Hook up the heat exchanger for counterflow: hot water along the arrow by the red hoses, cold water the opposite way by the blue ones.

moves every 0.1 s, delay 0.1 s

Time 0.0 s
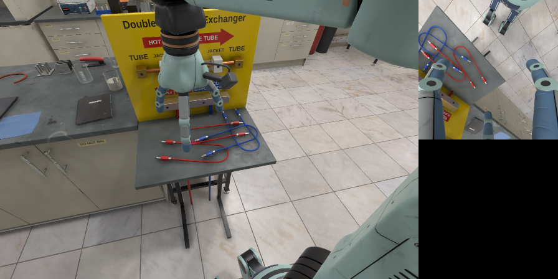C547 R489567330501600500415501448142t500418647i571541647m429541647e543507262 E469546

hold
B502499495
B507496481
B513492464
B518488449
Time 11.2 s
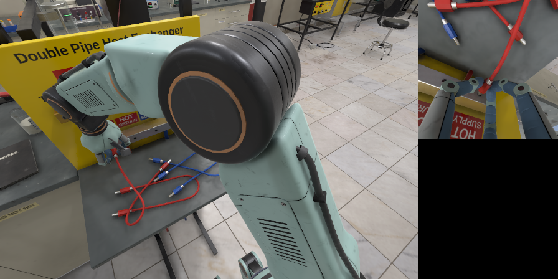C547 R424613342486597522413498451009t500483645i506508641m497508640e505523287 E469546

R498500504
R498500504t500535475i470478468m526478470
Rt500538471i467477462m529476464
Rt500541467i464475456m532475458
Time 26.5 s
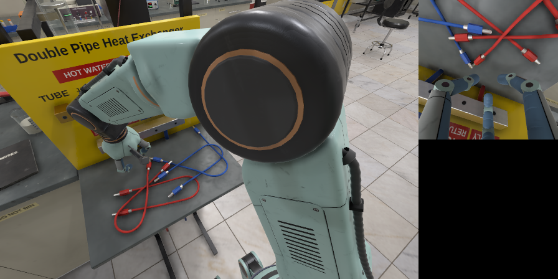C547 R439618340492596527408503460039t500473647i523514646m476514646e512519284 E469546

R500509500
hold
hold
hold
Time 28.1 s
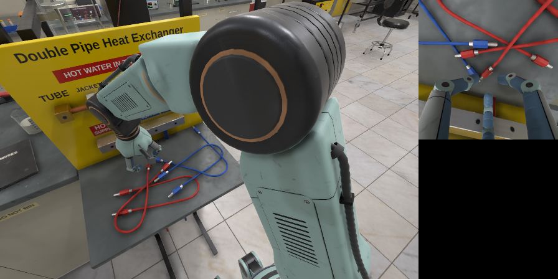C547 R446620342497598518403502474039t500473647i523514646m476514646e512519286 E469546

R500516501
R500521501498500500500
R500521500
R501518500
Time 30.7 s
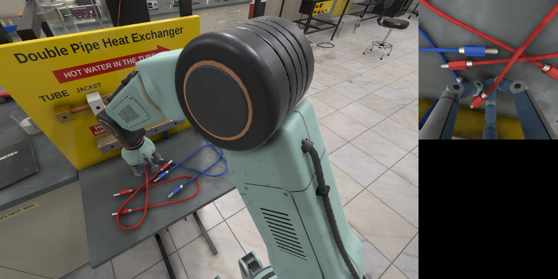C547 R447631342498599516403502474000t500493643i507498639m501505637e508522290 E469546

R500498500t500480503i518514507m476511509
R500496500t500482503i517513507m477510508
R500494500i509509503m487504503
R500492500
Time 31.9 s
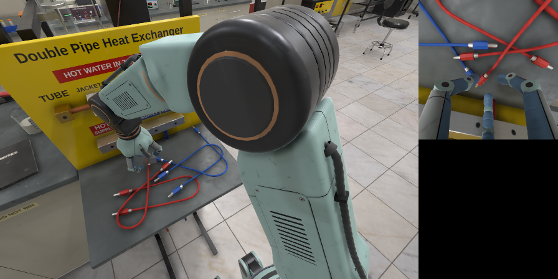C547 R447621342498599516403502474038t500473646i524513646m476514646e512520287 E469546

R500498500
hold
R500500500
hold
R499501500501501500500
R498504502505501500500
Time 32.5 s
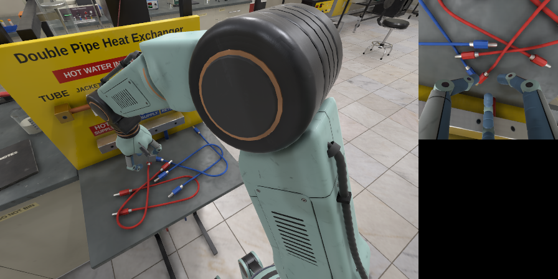C547 R447620342498599516403502475038t500473646i524513646m476514646e512520287 E469546

R497508504510501501500
R497510505514502501500
R496513504514502501500
R496516503510501502500
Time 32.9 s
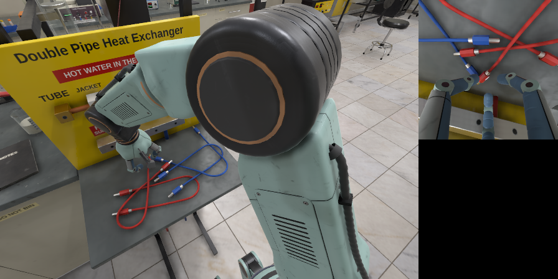C547 R445623345497595531403504477038t500473646i524513646m476514646e511520285 E469546

R498517502506500501500
R500515501
R501510500501501500500
R503504502
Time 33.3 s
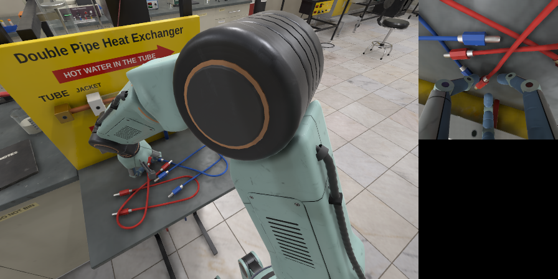C547 R444630345496592538403505478038t500473646i523513646m476514646e508521286 E469546

R504502504500500500500i502501501
R503502507i503501502
R501502508
Ri504501502
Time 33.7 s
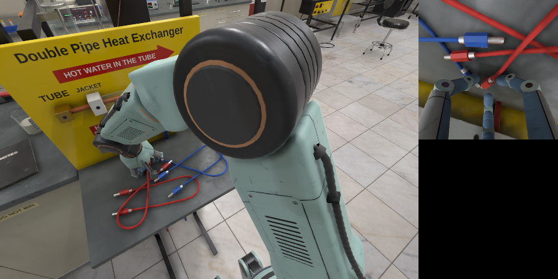C547 R445630347496592539402505478037t500473646i521513645m476514646e508521287 E469546

hold
Ri505502503
Ri506502503
R500502501t500504500i500499502m503498500
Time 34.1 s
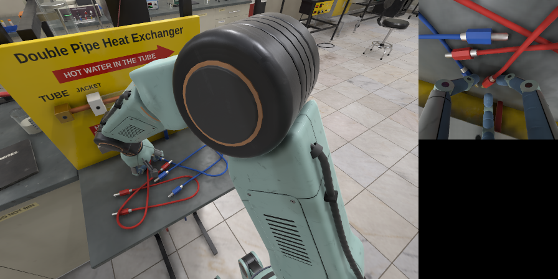C547 R445630348496592539402505478037t500473646i521513645m476514646e508521287 E469546

R499503501i498498501
R498505500t500504500i497498501
R497506500t500504500i498498501m503498500
R498507500t500504500i499499501m503498500
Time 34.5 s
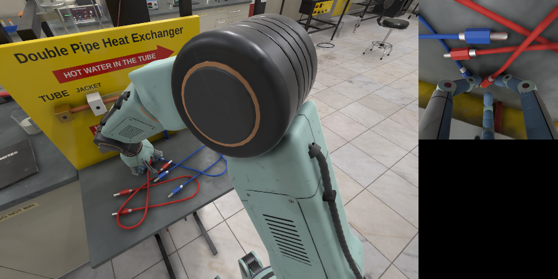C547 R445631348496592539402505478027t500477646i516509645m479512646e508522287 E469546

R499508501t500499500i502501502m503498500
R500508501t500499500i505503503m503498501
R500508501m503498501
Rm504498500
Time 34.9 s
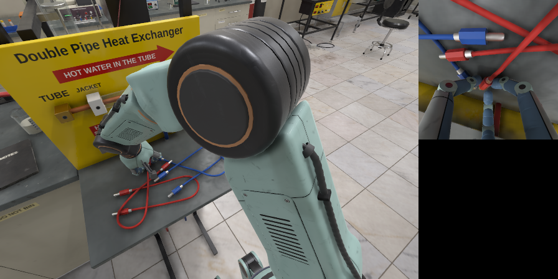C547 R444632348496592539402504478021t500478646i511507643m482510647e507522288 E469546

Rm505497500
Rm505497500
Rm505497500
Rm505497500
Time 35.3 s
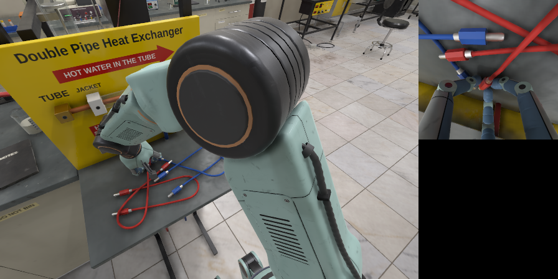C547 R444632348496592539403505478018t500478646i511507643m487508647e507522288 E469546

Rt500514494i490493495m518490488
Rt500531482i472483477m536479466
R501503500t500543467i461476454m542474443
R501490497t500542467m536474450
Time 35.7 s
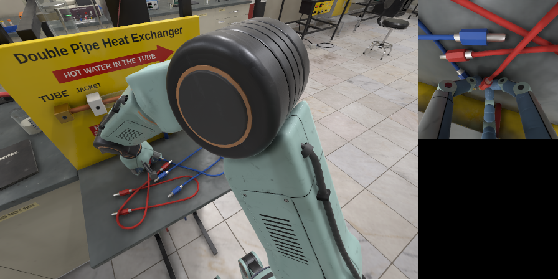C547 R444632348496592539403505478008t500480645i507505641m497506643e507522288 E469546

R502474492499499501500t500542466m535474452
R502459486499496501500t500539470i466480462m532475459
R497455480498490499500t500535476i470482470m528477468
R486465473496481498500i469481469m528476468
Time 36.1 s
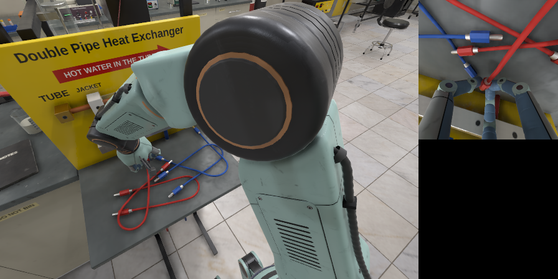C547 R445620343494592538404505474007t500480645i507505641m497506642e515516282 E469546

R476477471494475498500t500539471i466480463m532474461
R470489476494473498500t500542466i464478456m534473454
R470497487495477498500
R478503501497487498500t500541468i464478458m533473457
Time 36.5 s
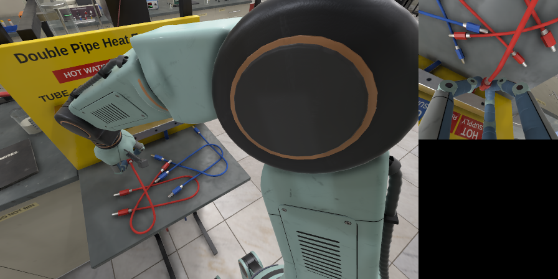C547 R434611332486595527419505441007t500480645i507505641m497506642e514516280 E469546

R488506510t500538472i467480464m530474464
R494505510t500534477i471482472m525476473
R497503506t500532479i473483474m522476476
hold
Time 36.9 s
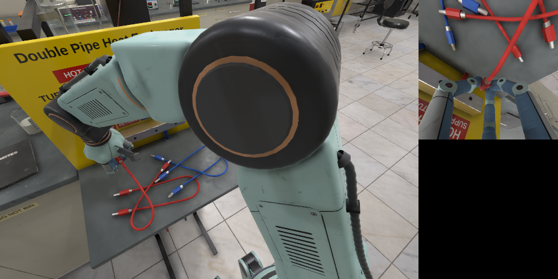C547 R429613335485596524423505436007t500480645i506505641m497506643e510519283 E469546

hold
hold
R497500503502504505500
R494501506505509509500t501533478i473482473m521476476
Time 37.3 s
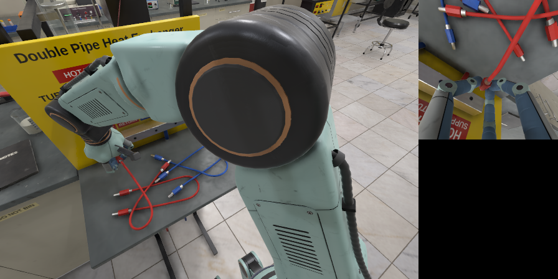C547 R429613335485596524423505436007t500480645i506505641m497506643e510519283 E469546

R493502509508512511500
R491502511509514513500t501534478m521475477
R492501509509512511500t501536476i471481470m523474475
R494501506507508508500t501539471i468479463m527473468
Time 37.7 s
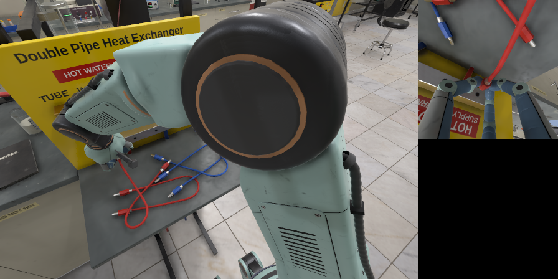C547 R425614340474588539413496452007t500480645i506505641m496505643e511518281 E469546

R497501502504504504500t501539470
R499500501t501535476i472482471m521474477
Rt501534477i473482472m519475479
Rt501535476
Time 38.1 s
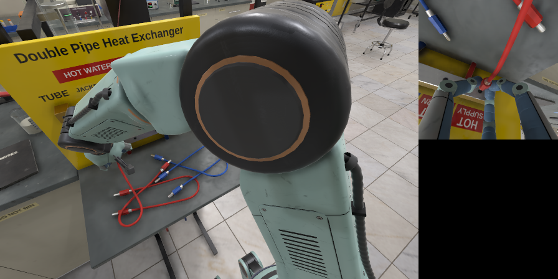C547 R424614341472585545410494456007t500480645i506505641m496505643e511518281 E469546

hold
hold
R499498499t501535476m518474480
R498497500
R498498502
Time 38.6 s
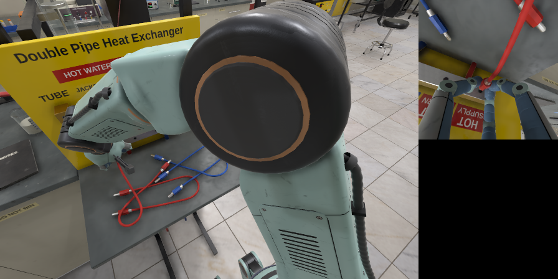C547 R424613341472585545410494456007t500480645i506505641m496505644e511518281 E469546

R498500503
R497500504t501536475i474481471m517474480
R497499505
R497499505
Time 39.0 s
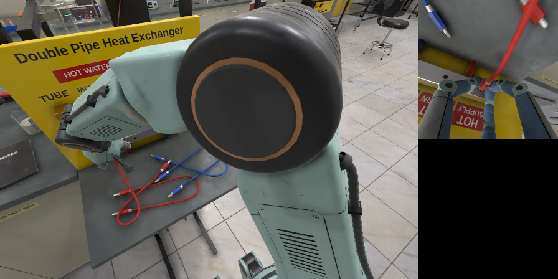C547 R422613342472585545410494456007t500480645i505505641m495505644e510519282 E469546

R498500503
R499500502t501539470i470479465m521472475
Rt501538472i472480467m519473478
Rt501541468i469478461m524471472
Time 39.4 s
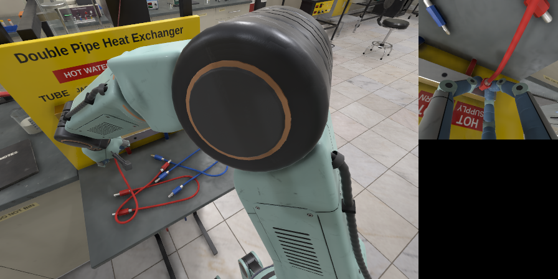C547 R422613343472585545410494456007t500480645i505505641m495505644e509519282 E469546

Rt501543463i467477455m528470466
R499500502t501545461i466477452m530470463
R499500503t501544463i466477451
R498500504t501542465
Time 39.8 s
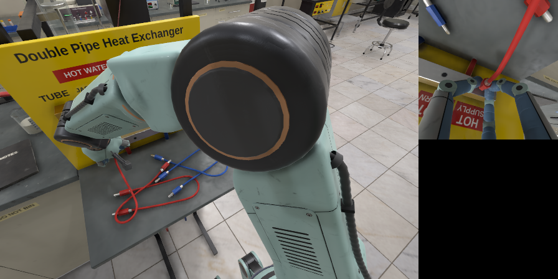C547 R422613343472585545410494456007t500480645i506505640m496505643e509519283 E469546

R497500504
R497500504t501543465m529471464
R498500504
hold
Rt501543465m528471465
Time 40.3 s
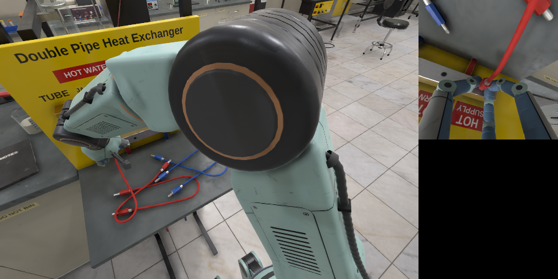C547 R421613344472585545410494456006t500479645i506504640m496504643e508519283 E469546

hold
R498500505
R496500506t501543465i465477450
R495500507
R495500508t501543465m528472466
R495500509t500543468i464480458m537477448
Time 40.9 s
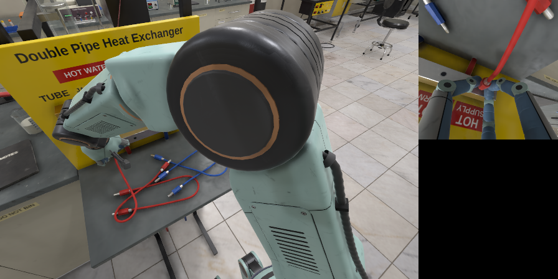C547 R421613344473585545410494456006t500478645i506503640m497503643e507520284 E469546

hold
hold
Ri464480457m536477450
hold
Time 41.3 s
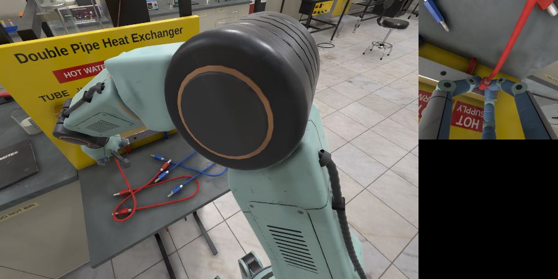C547 R420613345473585545410494457006t500478645i507503640m498504642e507520284 E469546

Rt500540471i465481461m535477454
Rt500509494i494497497m508495495
Rt500477498i499500500m501500500
Rt500474498i499499500m500499500
Rt500472498
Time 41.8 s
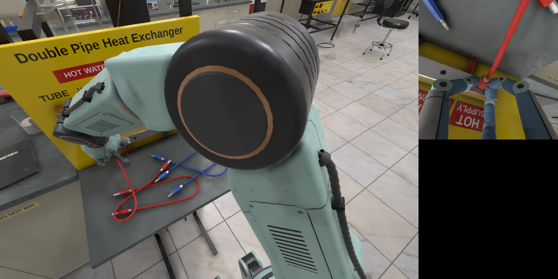C547 R420613346472585545410494456020t500462643i512503643m500503641e507520284 E469546

Rt500497501
Rt500512502
Rt500517502
Rt500512501
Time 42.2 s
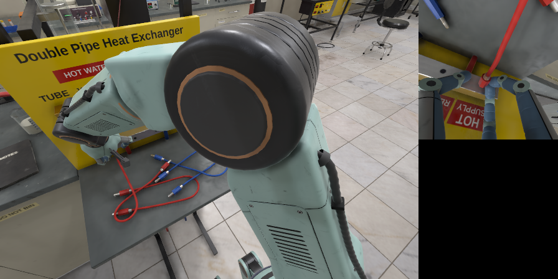C547 R420613346472585545411494456019t500464644i512503643m501503641e507520284 E469546

hold
hold
hold
R499501502499500500500t500499501i498503501m491502505
R501501500496498497500t500508502i504507504m490502506
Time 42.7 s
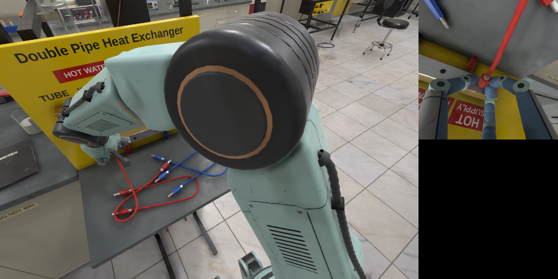C547 R420613346472585545411494456015t500469645i512503643m501503641e507520284 E469546

R502500497493495493500t500503500i497502500m496498502
R503501496492494492500t500506501i507506502m480508504
R504501495492494492500t500504500i506504501m478509503
R505500494492493492500m478511503
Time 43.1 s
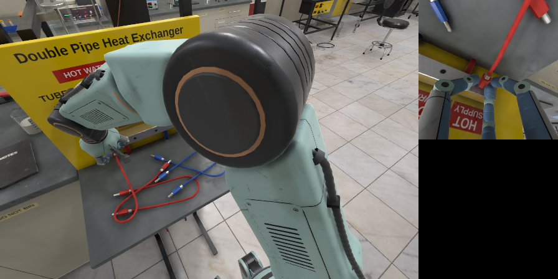C547 R421613344477591535413498450019t500474646i515508645m492505644e507521285 E469546

R503500494492493492500m480509503
R502501494491493492500m485507502
R502501494492494492500
R502501497495496495500
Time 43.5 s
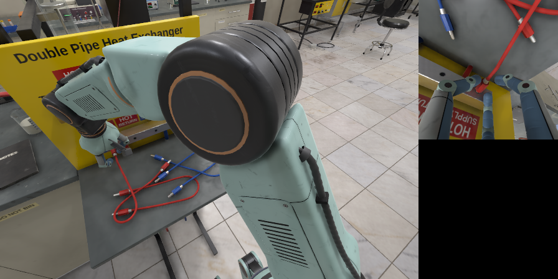C547 R423613341485596522419501442034t500477647i520511647m475514646e504523287 E469546

R501501499m497501501
Rm500500501
Rt500501500m502499501
Rm504498501
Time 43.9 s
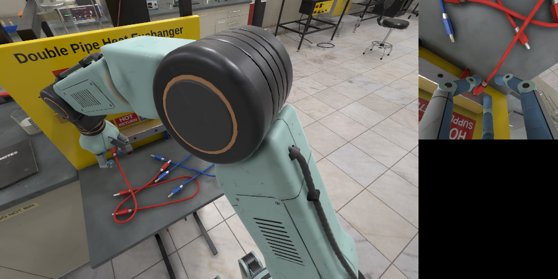C547 R424613340487597519420502440035t500477647i520511647m472515648e504524287 E469546

Rm505497500
Rt500499500i496498500m506497499
Rm507497499
Ri496498500m507497499
Ri496498500
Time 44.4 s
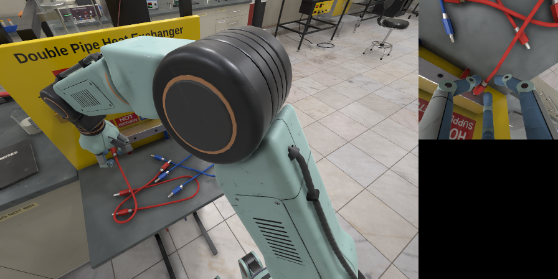C547 R424613340488597519420502440030t500476647i517510647m478512647e504524287 E469546

Ri496498500m505497500
Ri496497500m504497500
Ri496497500m504497500
Ri495497500m505497500
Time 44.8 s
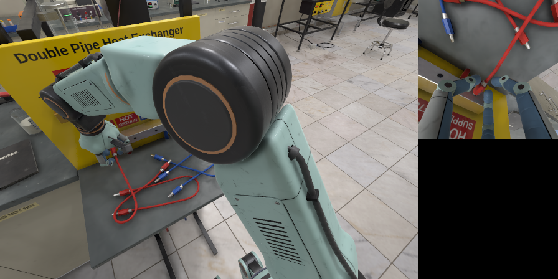C547 R424613340488597519420502440021t500476647i513507647m485509647e504524287 E469546

Ri495498500m505498500
Ri495497500m505498500
Ri495497500m505497500
Ri496497500m505497500
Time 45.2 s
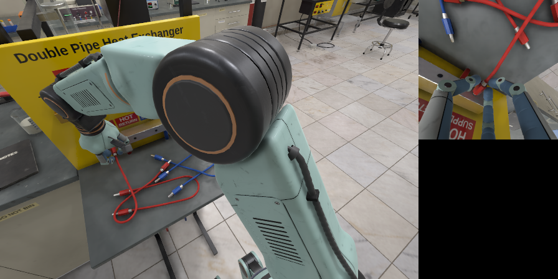C547 R424613340488597519420502440014t500476647i507504647m490506647e504524287 E469546

Rt500501500i498499499m502498499
Rt500520491i478487482m522487483
Rt500533480i465480462m535479463
Rt500530482i467482466m534480467
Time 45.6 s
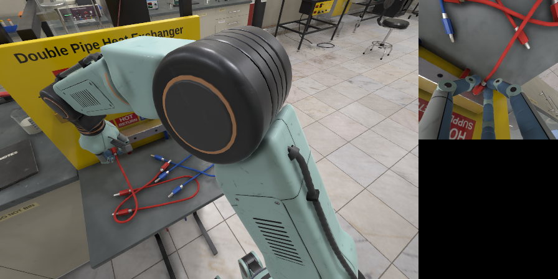C547 R424613340488597519420502440005t500480646i503501645m493504646e504524287 E469546

Rt500531480i465482462m536480462
Rt500534477i463480456m539478456
Rt500537472i460479448m541477448
Rt500540468i459478441m543476441
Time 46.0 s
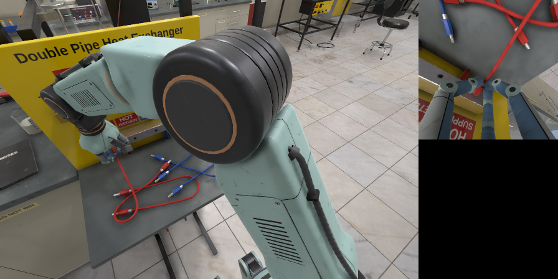C547 R424613340488597519420502440002t500482644i502499644m494503645e504524287 E469546

R498500501
R496500504
R495500506t500538471i459479445m541476445
R494500508t500536474i461480451m540477451
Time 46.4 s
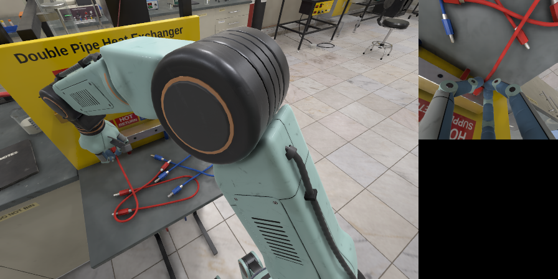C547 R424613341488597519420502441002t500482644i502499644m495503645e503524288 E469546

R492501510t500533478i463481457m537478457
R491501511t500531480i464482461m536479461
R490501513t500532479i464481459m536479460
R489501514i463481458m537479459
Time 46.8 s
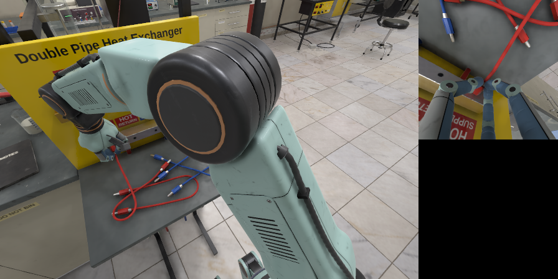C546 R422613342488597519419502441002t500482644i503499644m495503645e501526290 E469546

R492502510
R496502506t500533478i463481457m537478457
R499502502t500533477i462480455m538478456
R501502499
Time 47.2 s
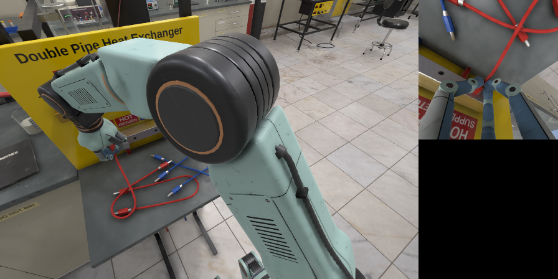C547 R423613342488597519419502441002t500482644i503499644m495503645e501526289 E469546

R502502498
R502502498t500530481i465482462m536480462
Rt500527484i468484468m533481468
Rt500523487i471486473m529483473
